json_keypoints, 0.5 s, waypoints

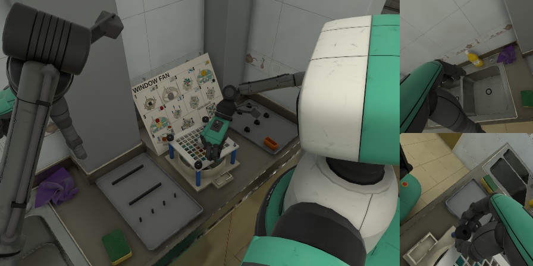R 358 -300 938, 1 2 -100, 6 100 2, 20, tips 15 27 124, 24 62 126, 7 63 125, -10 42 56, -22 42 51. L 424 172 1387, 0 0 -100, -100 0 0, 96, tips 15 12 123, 21 -106 124, 4 -106 125, -13 -107 122, -28 -104 102. Base. Camera 59 356 1719, 35 -64 -69, -87 -49 1
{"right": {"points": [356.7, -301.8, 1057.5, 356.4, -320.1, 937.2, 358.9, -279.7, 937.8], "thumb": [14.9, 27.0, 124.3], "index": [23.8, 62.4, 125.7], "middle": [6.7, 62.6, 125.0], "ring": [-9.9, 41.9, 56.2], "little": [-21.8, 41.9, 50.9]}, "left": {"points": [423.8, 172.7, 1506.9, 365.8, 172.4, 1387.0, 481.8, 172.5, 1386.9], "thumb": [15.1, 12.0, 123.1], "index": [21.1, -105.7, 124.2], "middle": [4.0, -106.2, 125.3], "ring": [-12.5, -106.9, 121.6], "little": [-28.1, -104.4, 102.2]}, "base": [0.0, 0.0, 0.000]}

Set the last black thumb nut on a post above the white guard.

{"right": {"points": [338.0, -409.2, 1060.9, 340.3, -421.4, 940.8, 337.2, -395.8, 940.9], "thumb": [15.9, 39.4, 121.4], "index": [22.6, 55.5, 123.8], "middle": [6.5, 57.1, 123.0], "ring": [-10.3, 41.4, 56.8], "little": [-21.5, 41.9, 50.8]}, "base": [0.1, 0.0, 0.000]}
